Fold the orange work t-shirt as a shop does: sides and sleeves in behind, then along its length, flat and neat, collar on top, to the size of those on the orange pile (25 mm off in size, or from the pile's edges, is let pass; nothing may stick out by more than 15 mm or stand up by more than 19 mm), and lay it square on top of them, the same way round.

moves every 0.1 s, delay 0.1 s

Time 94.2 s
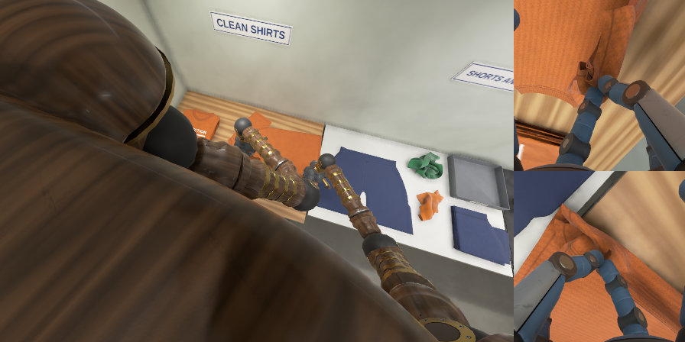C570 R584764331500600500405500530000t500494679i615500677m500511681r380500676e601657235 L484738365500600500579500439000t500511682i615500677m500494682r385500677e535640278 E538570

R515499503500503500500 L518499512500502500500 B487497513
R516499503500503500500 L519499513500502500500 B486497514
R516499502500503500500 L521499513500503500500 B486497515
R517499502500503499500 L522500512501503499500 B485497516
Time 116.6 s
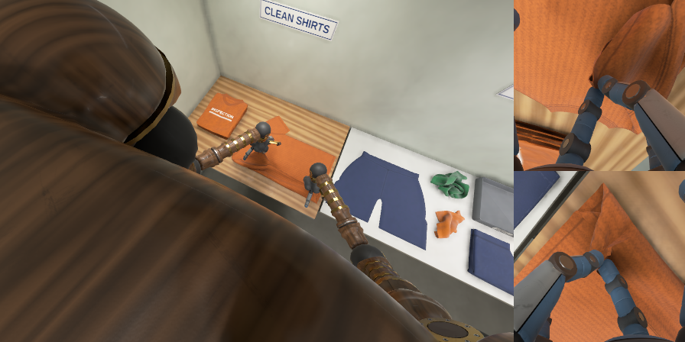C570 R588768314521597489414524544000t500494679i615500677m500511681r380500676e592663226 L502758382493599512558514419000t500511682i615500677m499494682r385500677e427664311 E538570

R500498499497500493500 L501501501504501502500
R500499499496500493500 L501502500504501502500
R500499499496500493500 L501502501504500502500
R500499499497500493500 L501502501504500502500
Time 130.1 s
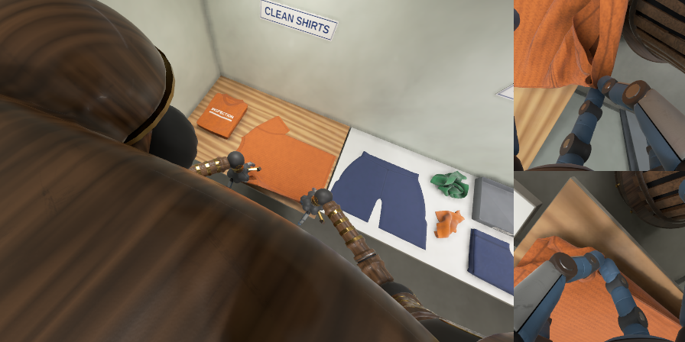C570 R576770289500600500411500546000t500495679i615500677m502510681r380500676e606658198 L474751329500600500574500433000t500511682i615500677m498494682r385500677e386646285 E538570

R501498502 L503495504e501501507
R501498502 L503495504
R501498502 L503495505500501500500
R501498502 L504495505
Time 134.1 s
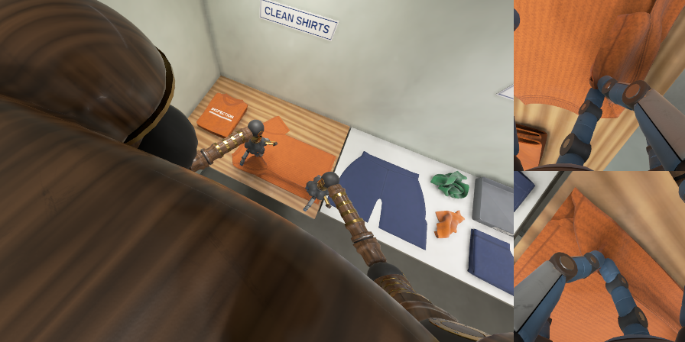C570 R585766309500600500411500546000t500495679i615500677m502510681r380500676e603660212 L498749370500600500563500422000t500511682i615500677m498494682r385500677e416662306 E538570

R502501503 L503504505
R502501502 L503504505500501499500
R502501502 L503505505
R501501502 L503505505
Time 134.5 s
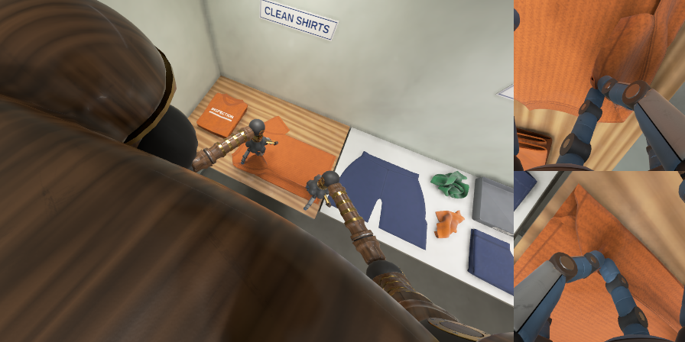C570 R586767310500600500411500546000t500495679i615500677m502510681r380500676e602660213 L499752373500600500561500421000t500511682i615500677m498494682r385500677e420663307 E538570

R501501502 L503504504501501500500
R502501501 L502503504
R501501501 L502503504
R501501501 L502504503e507501505
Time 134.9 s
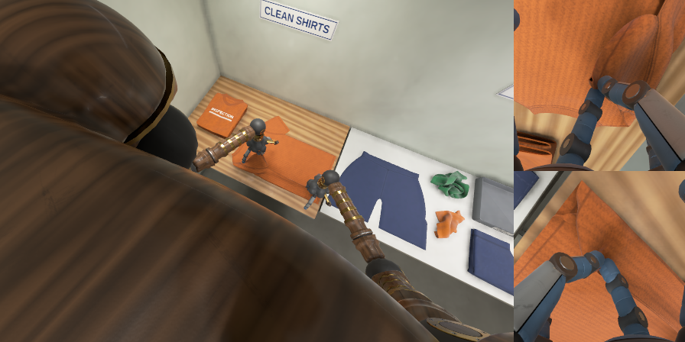C570 R587768311500600500411500546000t500495679i615500677m502510681r380500676e602660215 L500754375500600500561500420000t500511682i615500677m498494682r385500677e422664307 E538570

R501501501 L502503503500501500500
R501501501 L501502502
R500500501 L501502502
R501500500 L501502502
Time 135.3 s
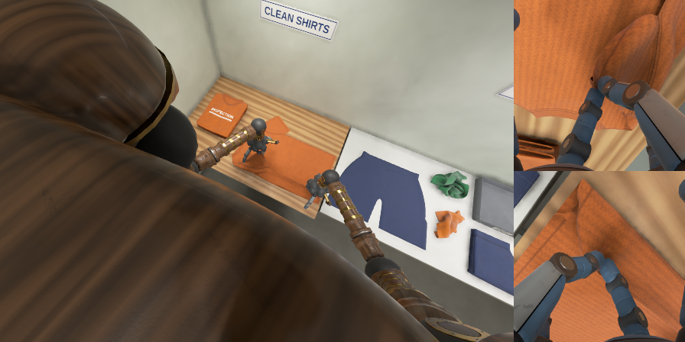C570 R587769312500600500411500546000t500495679i615500677m502510681r380500676e602660216 L501756377500600500560500420000t500511682i615500677m498494682r385500677e424664308 E538570

R501500500 L501501501
L501500500
hold
hold
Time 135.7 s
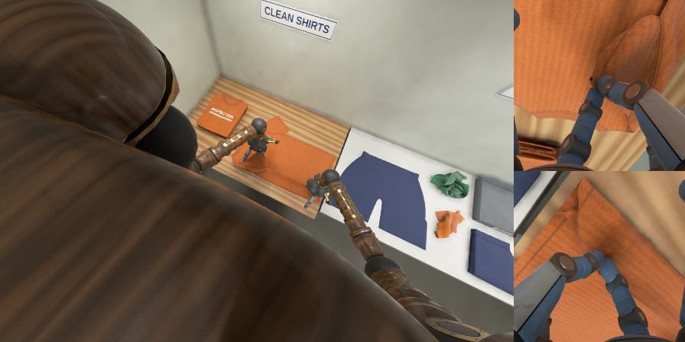C570 R587769313500600500411500546000t500495679i615500677m502510681r380500676e602660216 L502757378500600500560500420000t500511682i615500677m498494682r385500677e426664309 E538570

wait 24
Rt500524483m498462471 L500500499
Rt500512490i508500496m498475481r494500496 L500500500
R501499499t500489498i517500491m498505496r486500491 L500500500
R501498499t500478499i523500486m498521498r478500485 L500501500
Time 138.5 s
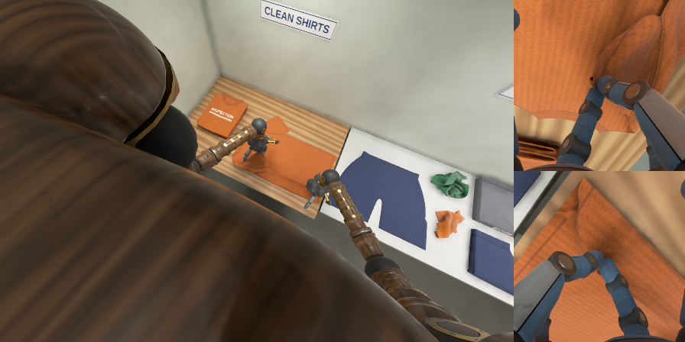C570 R587769313500600500411500546000t500494678i620500675m502510680r377500674e602660216 L502757378500600500560500420000t500511682i615500677m498494682r385500677e426664309 E538570

R501498499t500475502i517500489m498527500r481500486 L501501501500501500500
R501498499t500479502i513500490m499522502r488500490 L501501501
Rt500490501i509500493m500509501r496500496 L501501501
R501498499t500497500r495500496 L502501501
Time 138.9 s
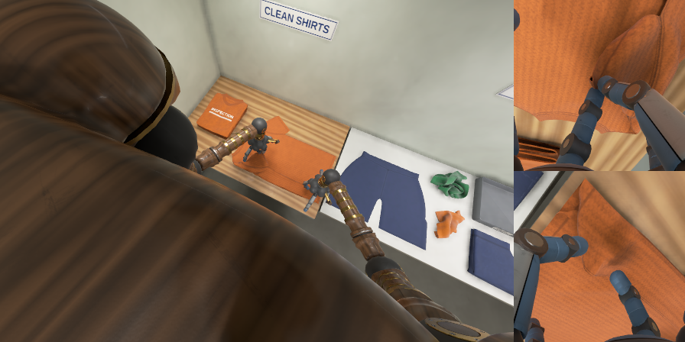C570 R588768313500600500411500546049t500466679i642500661m500535679r358500661e602660216 L502758379500600500559500419000t500511682i615500677m498494682r385500677e427665309 E538570

R502498500 L502501501
R502498500r497500497 L501502501
R501498499 L501502501
R501498499 L501502502
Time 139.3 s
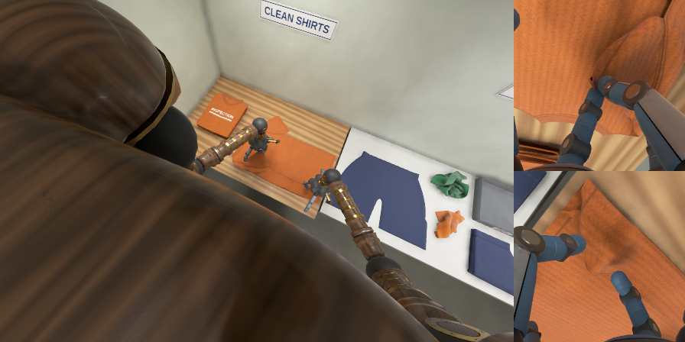C570 R589768313500600500411500546051t500465679i646500657m500535679r354500658e602660216 L503759380500600500559500419000t500511682i615500677m498494682r385500677e429665309 E538570

R502498500 L501502502
R502497500 L500502501
L501502501
R501498499 L501501502500501500500
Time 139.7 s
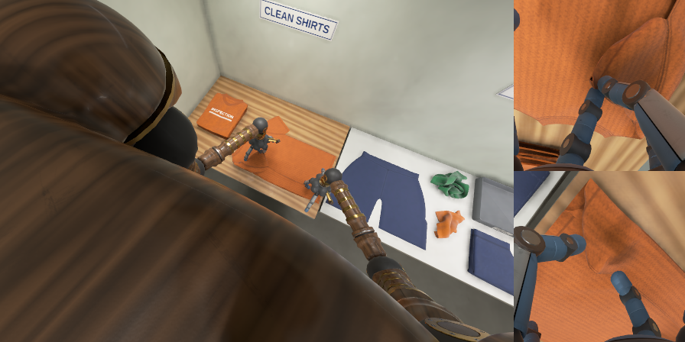C570 R590767313500600500411500546051t500465679i646500657m500535679r354500658e603660216 L503760381500600500559500419000t500511682i615500677m498494682r385500677e430665310 E538570

R501498499 L501501501
R502498500 L501502501
R501498500 L501502501
R501498499 L501501501
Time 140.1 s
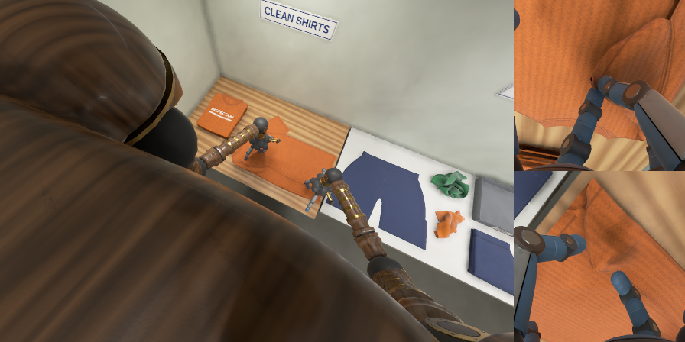C570 R590766314500600500411500546051t500465679i646500657m500535679r354500658e603660216 L504761382500600500558500419000t500511682i615500677m498494682r385500677e432665311 E538570

R501498499 L501500501
L501500500
L500500500
R500499499 L500500500
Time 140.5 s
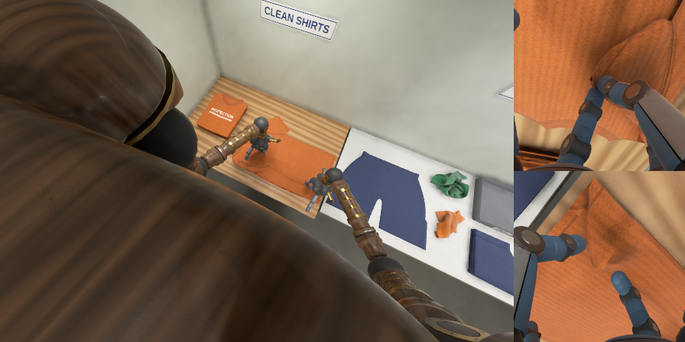C570 R591766314500600500411500546051t500465679i646500657m500535679r354500658e603659216 L504762383500600500558500419000t500511682i615500677m498494682r385500677e433666311 E538570

hold
hold
R500499499
hold
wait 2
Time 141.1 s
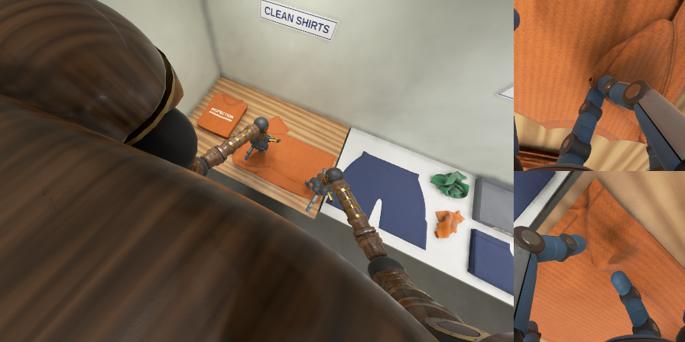C570 R591766314500600500411500546051t500465679i646500657m500535679r354500658e603659216 L504762383500600500558500419000t500511682i615500677m498494682r385500677e433666311 E538570

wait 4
L500500500
L500501501e501499506
L501501501
L501501501
L502501502
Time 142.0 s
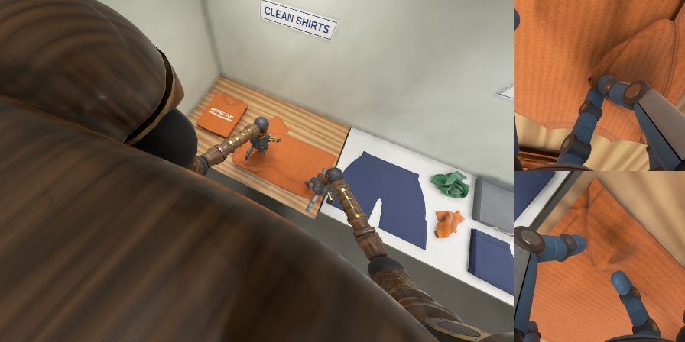C570 R591766314500600500411500546051t500465679i646500657m500535679r354500658e604659216 L504763384500600500559500419000t500511682i615500677m498494682r385500677e433665313 E538570

L502501502501501500500
L502502502
L502503503
L503503504
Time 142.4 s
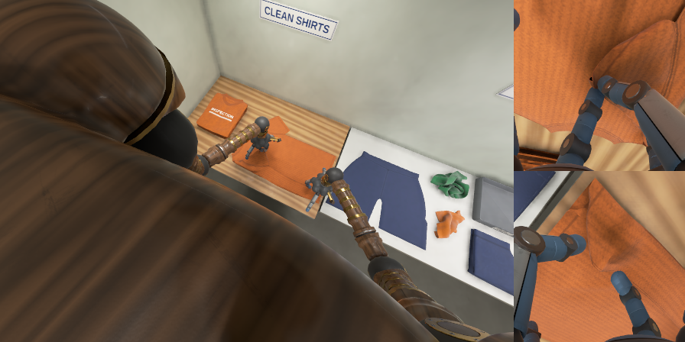C570 R591766314500600500411500546051t500465679i646500657m500535679r354500658e603659216 L505764385500600500558500418000t500511682i615500677m498494682r385500677e435665314 E538570

L503503504
L502503504
L502503503
L502503503
